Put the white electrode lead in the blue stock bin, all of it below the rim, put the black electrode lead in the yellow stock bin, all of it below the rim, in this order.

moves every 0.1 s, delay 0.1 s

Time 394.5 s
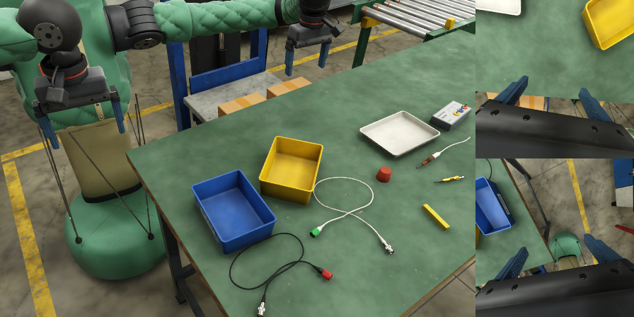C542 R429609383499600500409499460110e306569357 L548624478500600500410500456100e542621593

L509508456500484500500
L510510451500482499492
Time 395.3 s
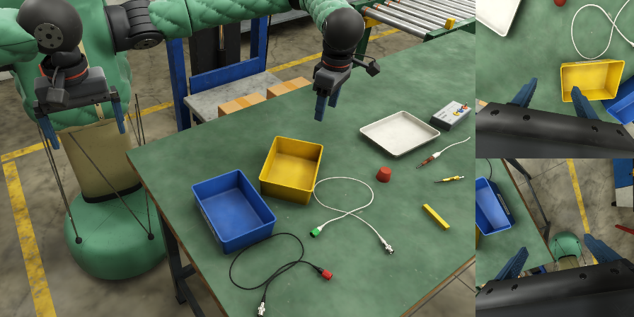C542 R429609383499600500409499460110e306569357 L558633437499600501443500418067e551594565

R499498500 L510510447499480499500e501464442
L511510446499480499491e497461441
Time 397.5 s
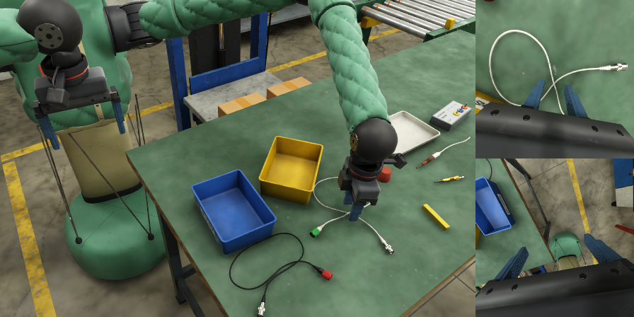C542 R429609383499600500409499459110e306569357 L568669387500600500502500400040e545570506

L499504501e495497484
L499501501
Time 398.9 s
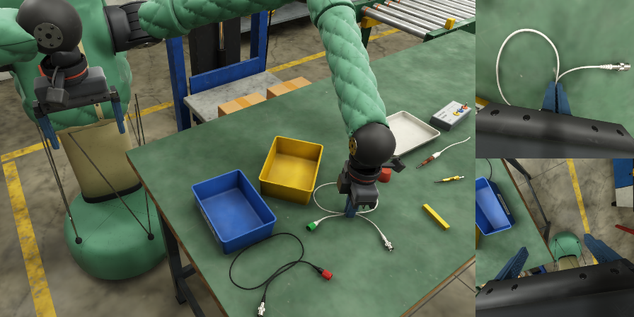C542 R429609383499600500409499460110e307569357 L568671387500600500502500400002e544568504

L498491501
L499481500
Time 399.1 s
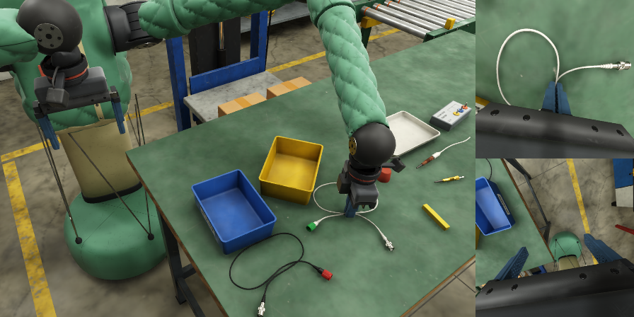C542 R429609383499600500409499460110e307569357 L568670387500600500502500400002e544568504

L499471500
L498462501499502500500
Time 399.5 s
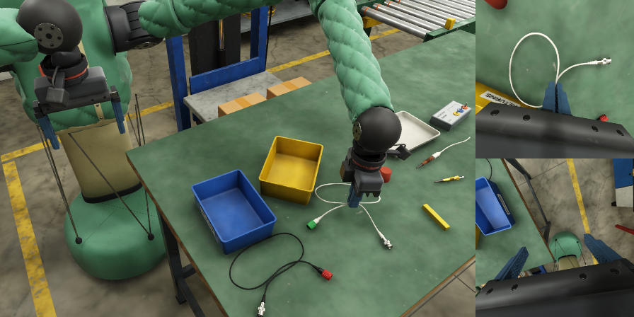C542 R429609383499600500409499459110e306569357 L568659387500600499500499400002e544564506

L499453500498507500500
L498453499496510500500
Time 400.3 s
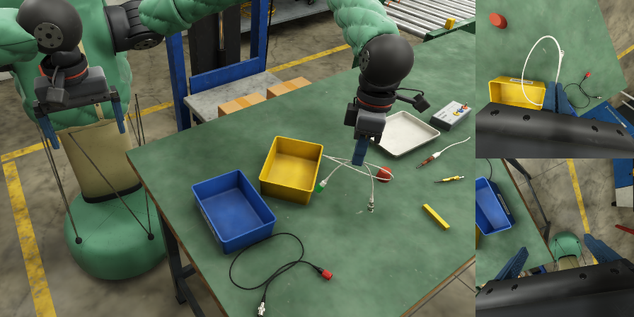C542 R429609383499600500409499459110e306569357 L561626386495599487467486407002e543557518

L454487498494517503500
L448492497494517504500e503507499
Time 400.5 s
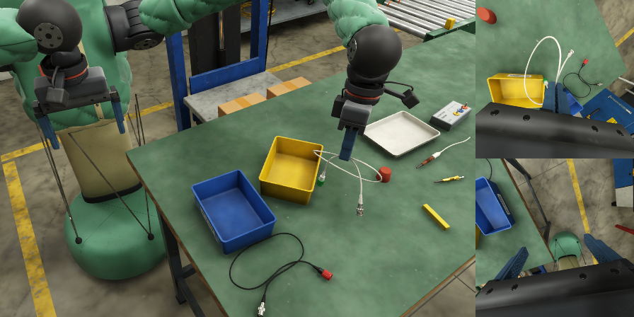C542 R429609383499600500409499460110e306569357 L553623386492598484456482412002e543557521

L445496497494517504500e504509497
L443499498494517505500e504510495
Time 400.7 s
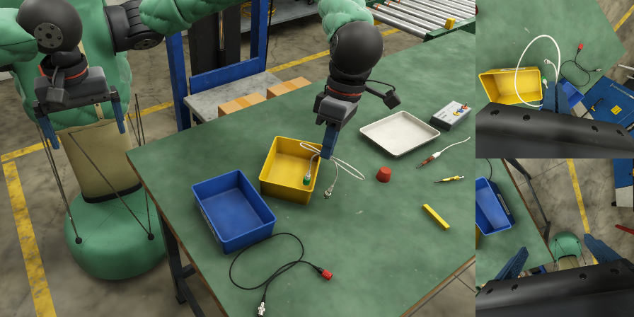C542 R429609383499600500409499460110e306569357 L543622385488597481446477419002e543557522

L442499498495517505500e502508492
L442499498495517505500
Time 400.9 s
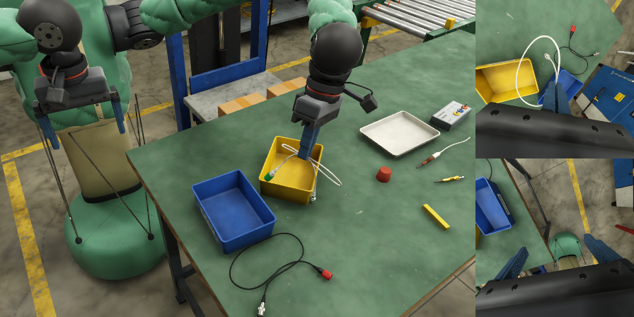C542 R429609383499600500409499460110e306569357 L531622384482596479438472427002e544559523

L442500498496517505500
L444500499496516505500
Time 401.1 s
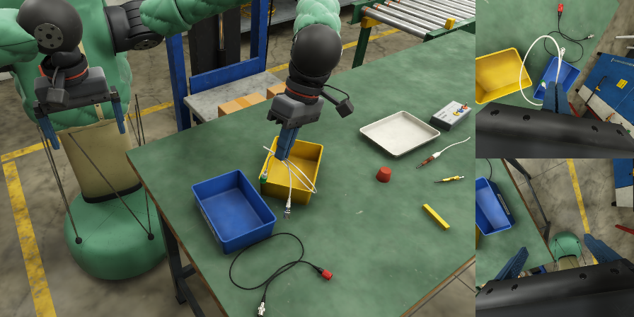C542 R429609383499600500409499460110e307569357 L520622384477595478430468436002e544560523

L447499499496515505500
L455499500497513505500
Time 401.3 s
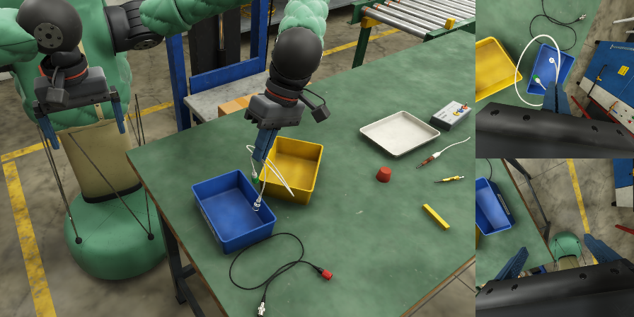C542 R429609383499600500409499460110e307569357 L508622383471593479425464445002e544560521

L464499500498511505500
L474499500498508503500
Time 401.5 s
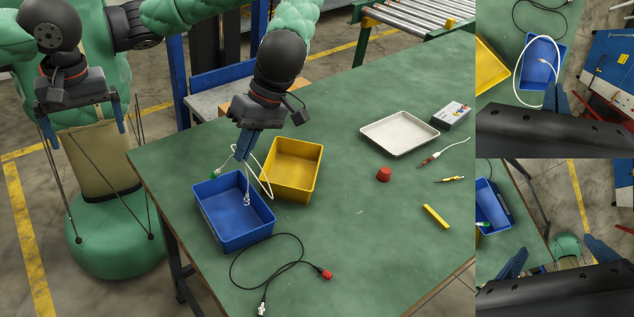C542 R429609383499600500409499460110e307569357 L500622383466592480421461453002e544560519

L482499500499505502500
L490498500e501506489
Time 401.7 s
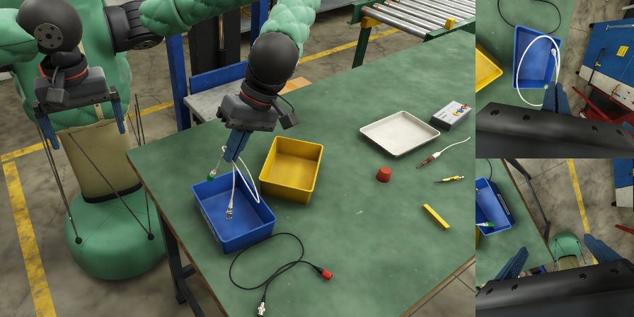C542 R429609383499600500409499460110e307569357 L495623383464591480420459457002e544561518

L495498501500501501500e502507491
Le501504493
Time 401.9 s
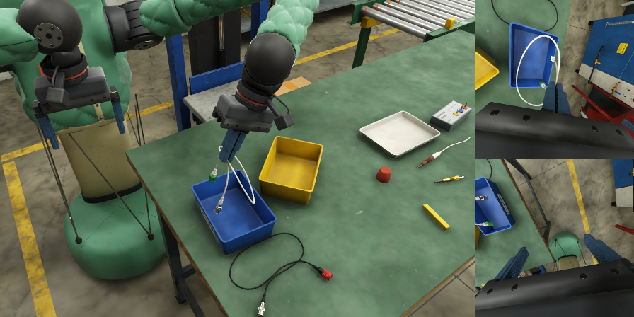C542 R429609383499600500409499460110e307569357 L494623383463591481419458458002e544561517

hold
L499498500
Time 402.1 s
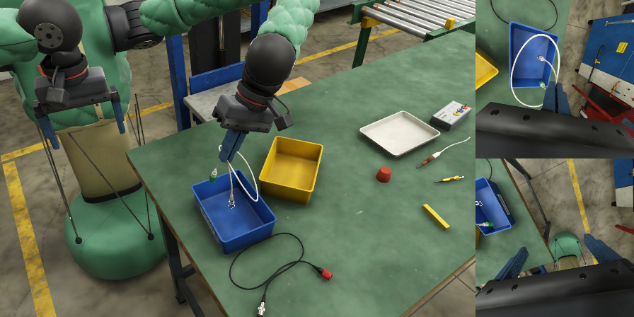C542 R429609383499600500409499460110e307569357 L494623383462591481420457459002e544562517

hold
hold
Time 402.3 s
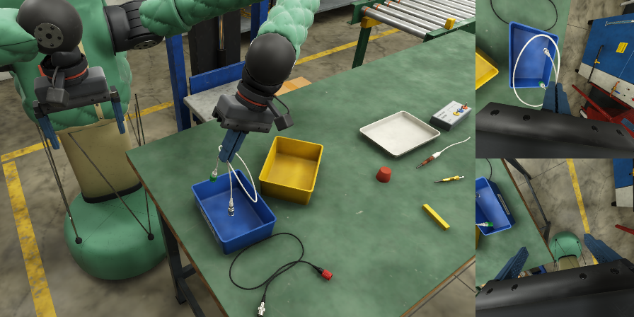C542 R429609383499600500409499460110e307569357 L494623383462591481420457459002e544562517

hold
hold
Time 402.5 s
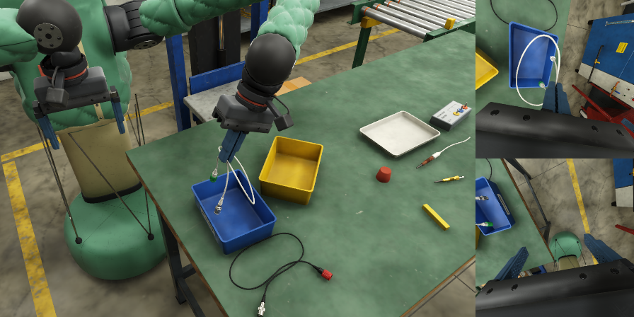C542 R429609383499600500409499460110e307569357 L494623383462591481420458459002e544562517

hold
hold
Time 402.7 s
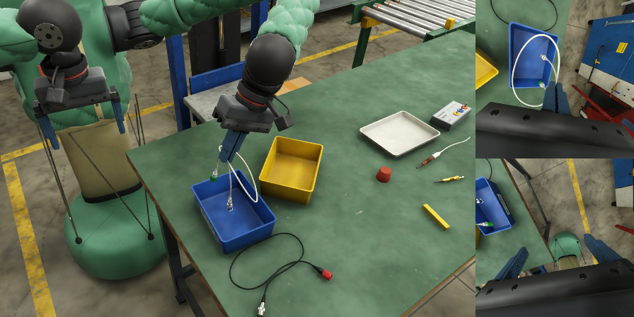C542 R429609383499600500409499460110e307569357 L494623383462591481420457459002e544562517

hold
hold
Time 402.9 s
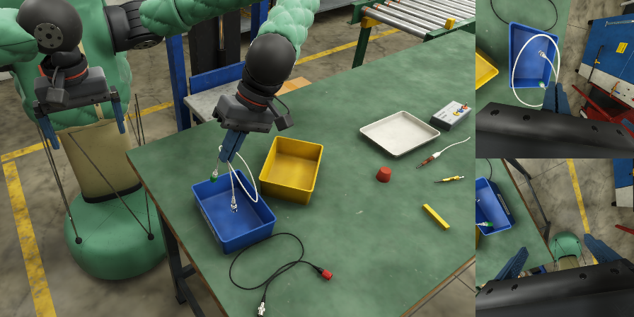C542 R429609383499600500409499460110e307569357 L494623383462591481420457459002e544562517

hold
hold
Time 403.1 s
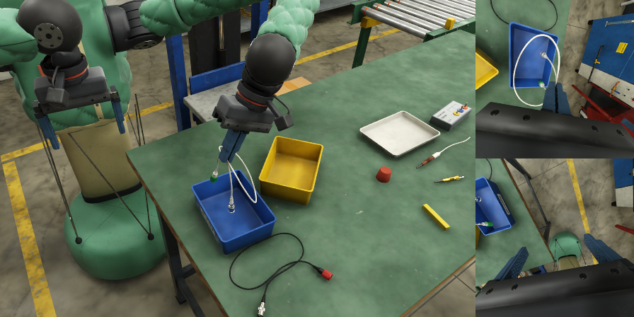C542 R429609383499600500409499460110e307569357 L494623383462591481420458459002e544562517

hold
hold
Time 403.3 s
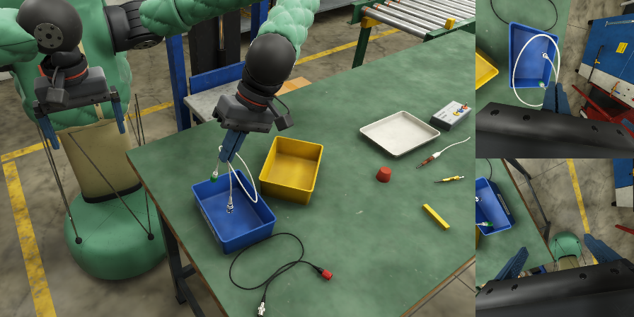C542 R429609383499600500409499460110e307569357 L494623383462591481420458459002e544562517

hold
hold
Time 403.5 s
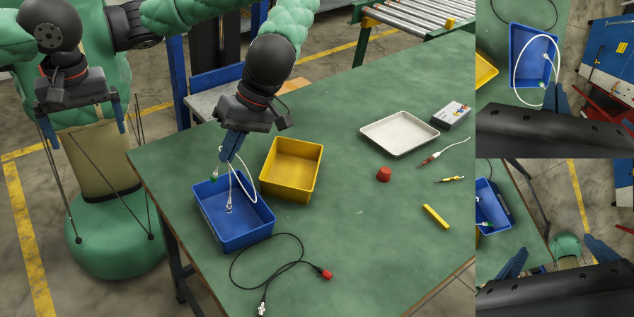C542 R429609383499600500409499460110e307569357 L494623383462591481420458459002e544562517

hold
hold
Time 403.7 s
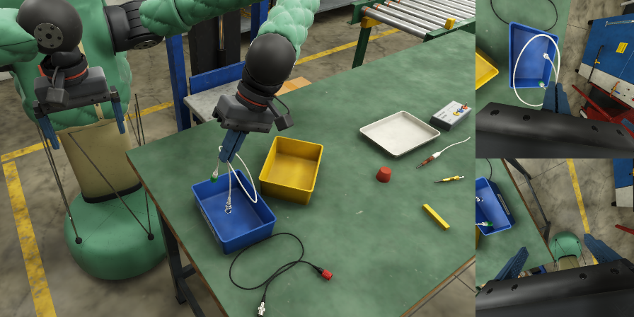C542 R429609383499600500409499460110e307569357 L494623383462591481420458459002e544562517

hold
hold
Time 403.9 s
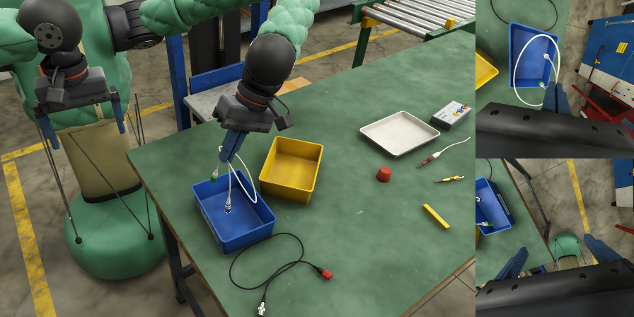C542 R429609383499600500409499460110e307569357 L494623383462591481420458459002e544562517

L498507501
L499516501
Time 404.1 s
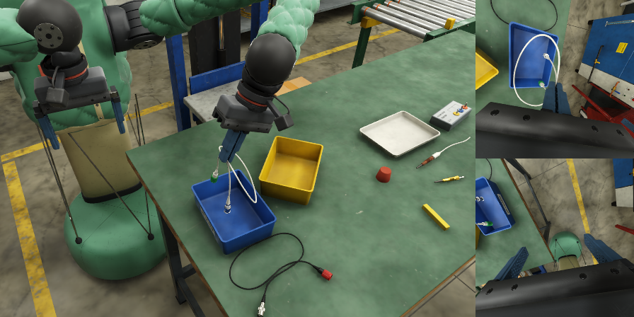C542 R429609383499600500409499460110e307569357 L494623383462591481420457459002e544562517

L500528501500500499500
L503534502
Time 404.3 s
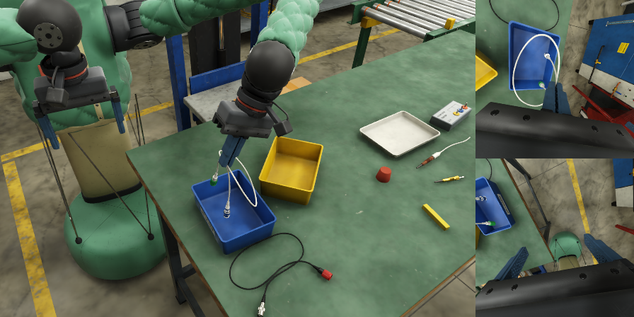C542 R429609383499600500409499460110e307569357 L494627383462591481420458459002e545562516

L510533507501500497500
L518525511502500495500e500502497
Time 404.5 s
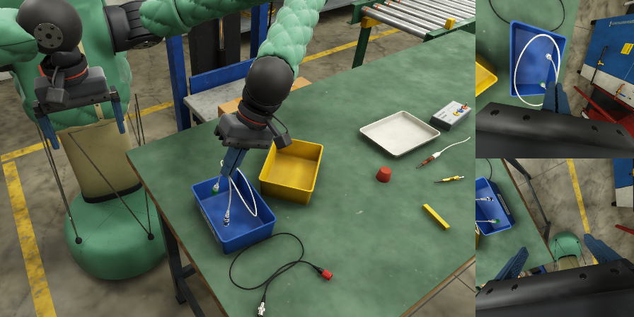C542 R429609383499600500409499460110e307569357 L495635383463591481419458458002e545564516

L520521512504500492500e495490493
L515520509505500490500e493487487
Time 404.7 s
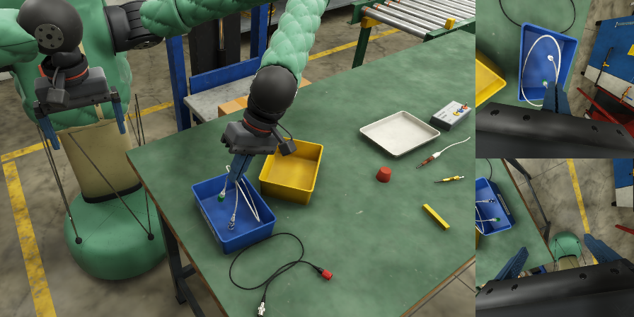C542 R430609383499600500409499460110e307569357 L499640386466593483418462458002e546565517

L502521503505500490500e492489477
L491521496504500492500e491491470
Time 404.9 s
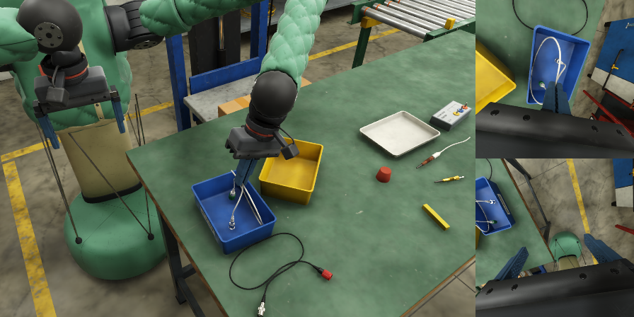C542 R429608383499600500409499460110e306569357 L502645387473595486415470456002e544562516

L483518492503500495500
L480516491501500497500
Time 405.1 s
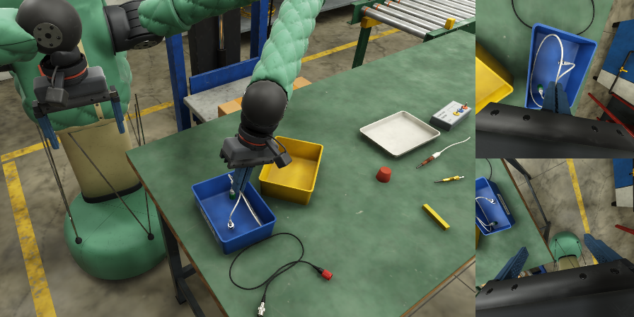C542 R429609383499600500409499460110e306569357 L500649386478597489414475456002e543560511

L479515491501500498500
L480516492501500498500
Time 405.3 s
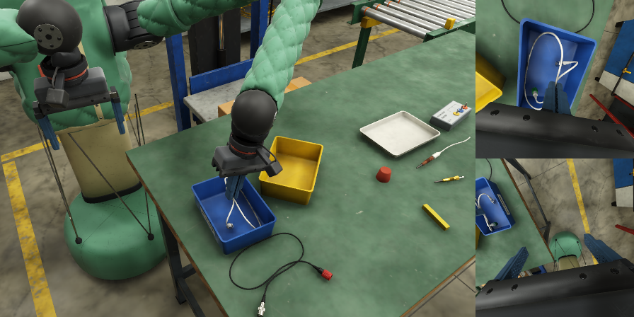C542 R429609382499600500409499459110e307569357 L496653384479597490413477456002e541558506

L483517493
L488518495500500499500
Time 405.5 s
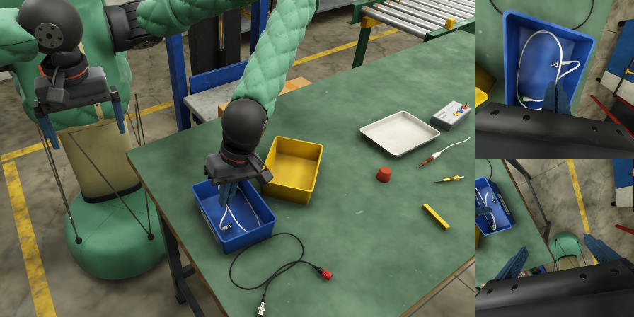C542 R429609383499600500409499459110e307569357 L492657382481598491413479455002e539557501

L493520498
L495520499
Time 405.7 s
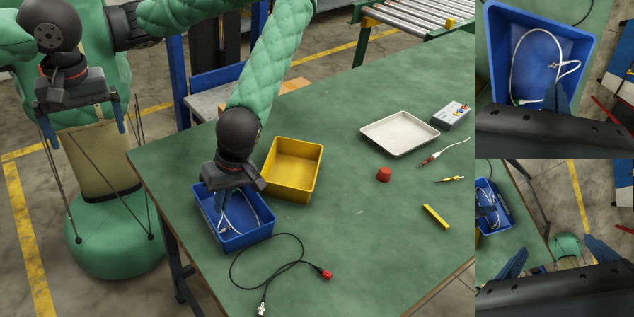C542 R429609383499600500409499460110e307569357 L490661381481598491413479455002e538557498

L496518499
L496514499
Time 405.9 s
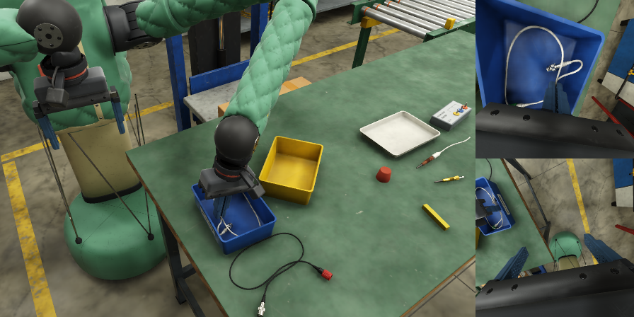C542 R429609383499600500409499460110e307569357 L489665381481598491413479455002e538559496

L497508500
hold
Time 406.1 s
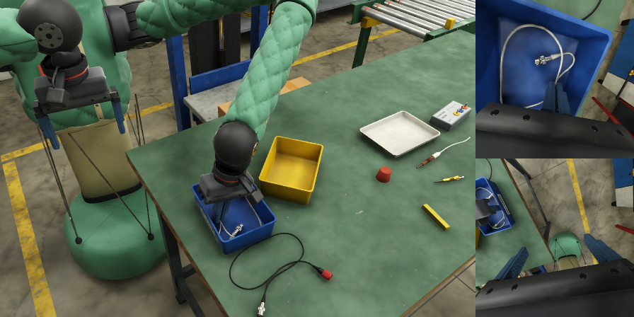C542 R429609383499600500409499460110e307569357 L489668381481598491413479455002e538560494

hold
hold
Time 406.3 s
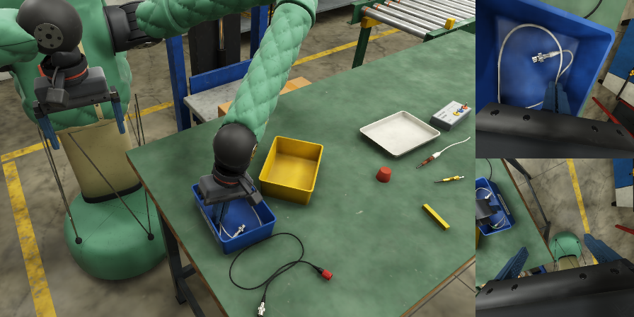C542 R429609383499600500409499460110e307569357 L489669380481598491413479455002e538560494

hold
hold
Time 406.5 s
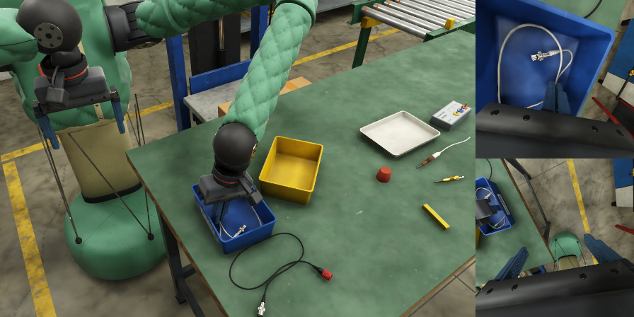C542 R429609383499600500409499460110e307569357 L489669380481598491413479455002e538560494

L498497501
L498496501
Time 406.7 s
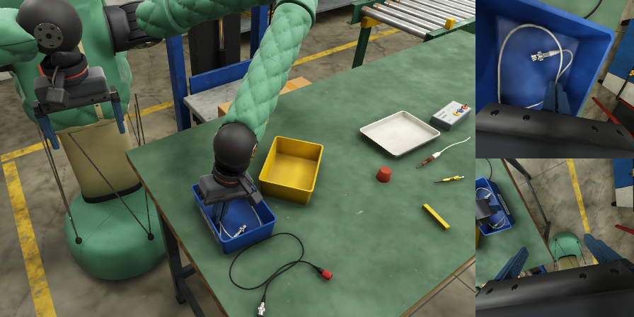C542 R429609383499600500409499460110e307569357 L489669380481598491413479455002e538560494

hold
hold
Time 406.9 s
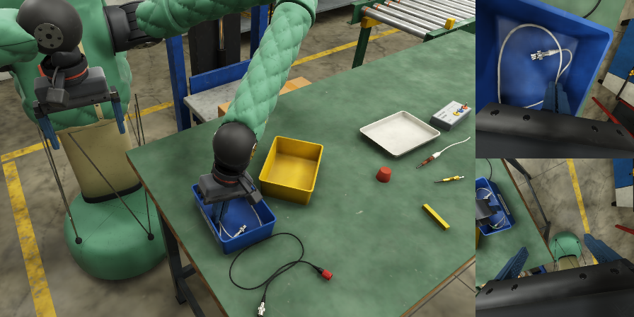C542 R429609383499600500409499460110e307569357 L489668381481598491413479455002e538560494

hold
L499499500500500500511
hold
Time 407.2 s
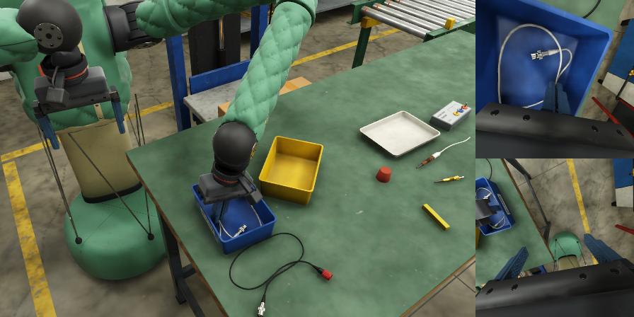C542 R429609383499600500409499460110e307569357 L489668381481598491413479455002e538560494

hold
hold
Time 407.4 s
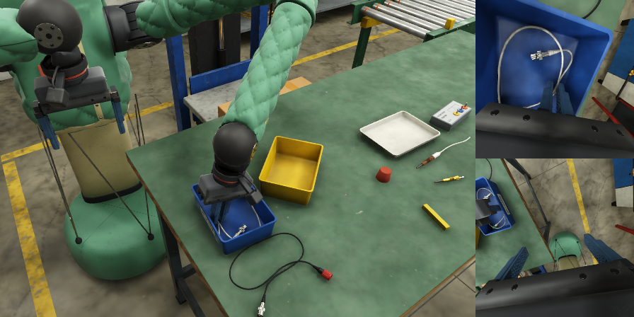C542 R429609383499600500409499460110e307569357 L489668380481598491413479455013e538560494

hold
L499493501500500499500
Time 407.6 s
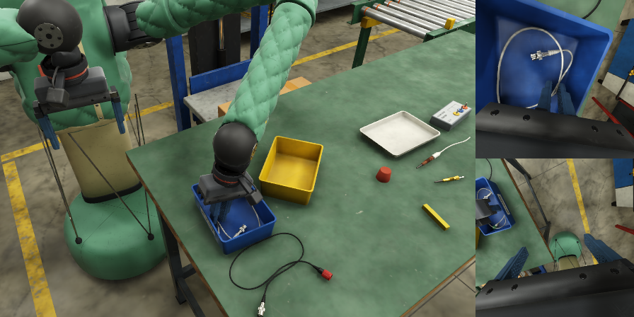C542 R429609383499600500409499460110e307569357 L489668380481598491413479455013e538560494

L500486501501500498500
L500475502501500496500
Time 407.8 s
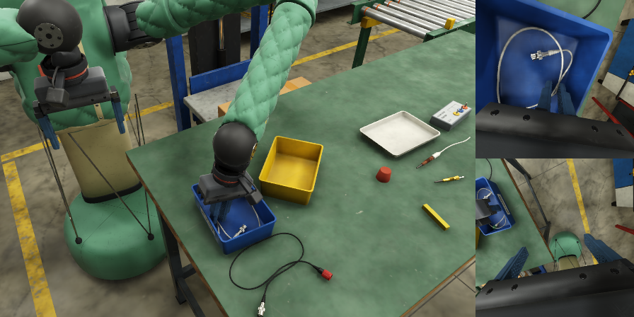C542 R429609383499600500409499460110e307569357 L489668380481598491413479455013e538559494

L501468502502500495508
L502460502503500494500
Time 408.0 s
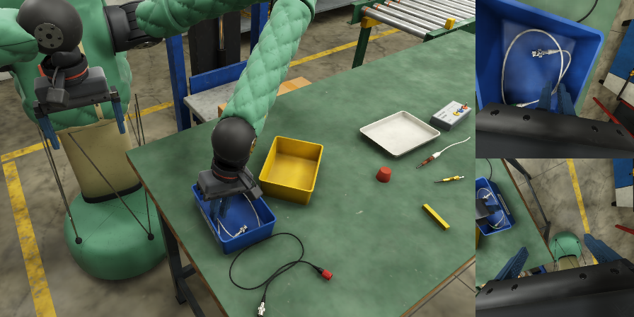C542 R429609383499600500409499460110e307569357 L489664381484598492413482455013e537557495

L503457503504500493521e489482496
L503457503504500492500
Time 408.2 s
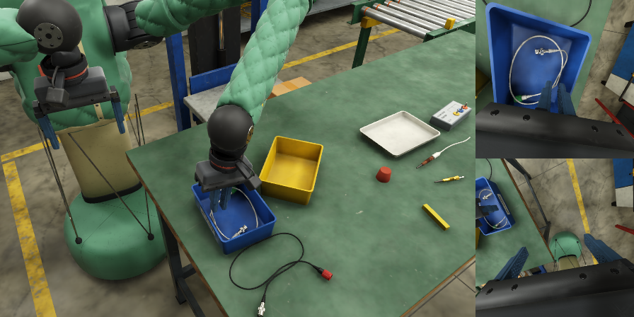C542 R429609383499600500409499460110e307569357 L490656381487599493412486455014e535552496

L504461503504500492506
L503470502504500493500
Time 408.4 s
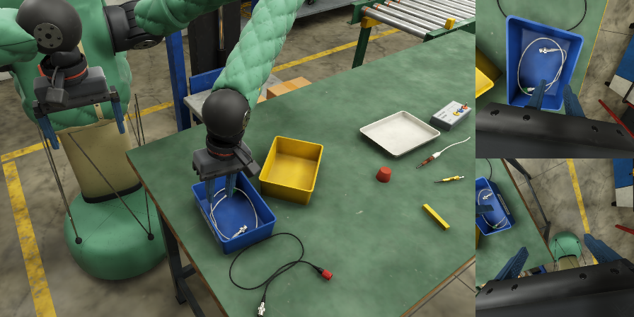C542 R429609383499600500409499460110e307569357 L490647381493600496411492455034e533547497

L501479502503500495500
L500488501
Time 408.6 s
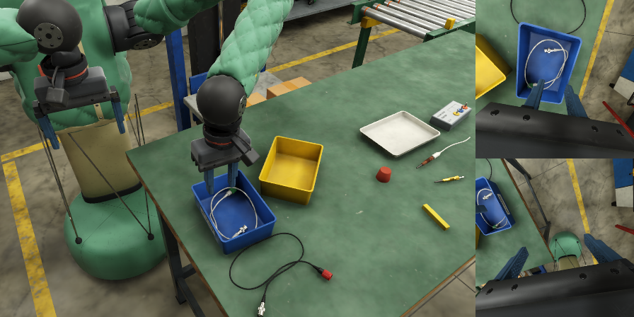C542 R429609383499600500409499460110e307569357 L491641382498600499411497454040e530543497

L500494501
hold
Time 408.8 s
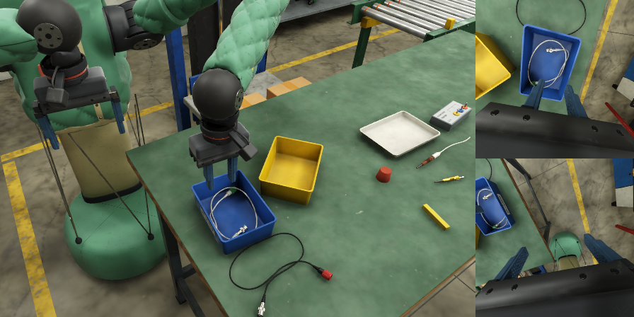C542 R429609383499600500409499460110e307569357 L492638382500600500411500454040e529541497

hold
L500499499500503500500
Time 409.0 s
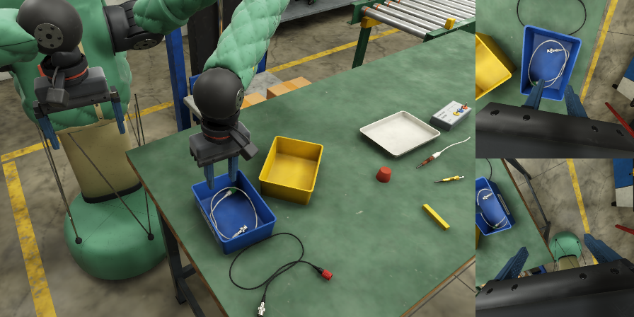C542 R429609383499600500409499460110e307569357 L492638382500600500411500454040e529541497

L502499496500506499500
L507500493500510499500
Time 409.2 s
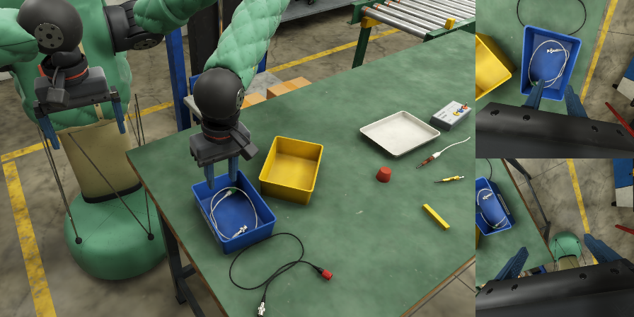C542 R429609383499600500409499460110e307569357 L492638382500600500410500456040e529541497

L510501490500513500500
L512502488500516500500
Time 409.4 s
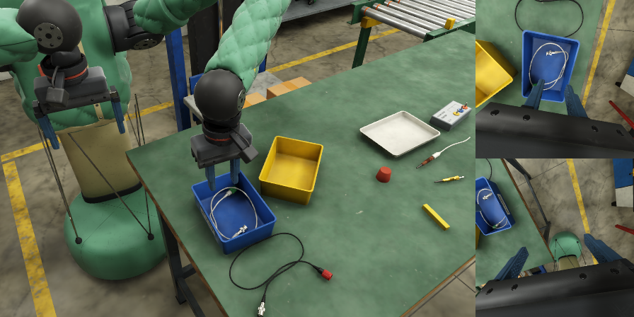C542 R429609383499600500409499460110e307569357 L493638380500600500408500461040e529542496

L513501486500518500500
L513501486500519500500
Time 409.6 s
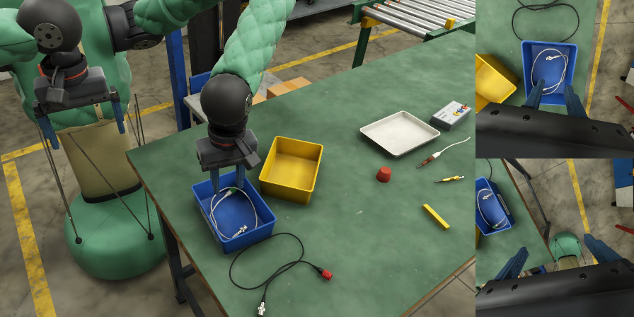C542 R429609383499600500409499460110e307569357 L496639378500600500404500472040e530544494

L514501485500519500500
L514502486500519499500
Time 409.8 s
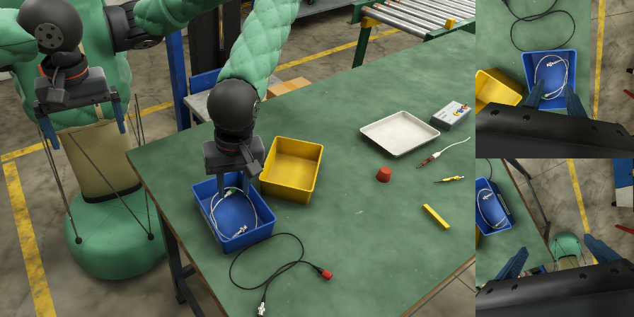C542 R429609383499600500409499459110e307569357 L499640375500600500401500485040e531547492

L513501486500519499500
L513501486499520500500
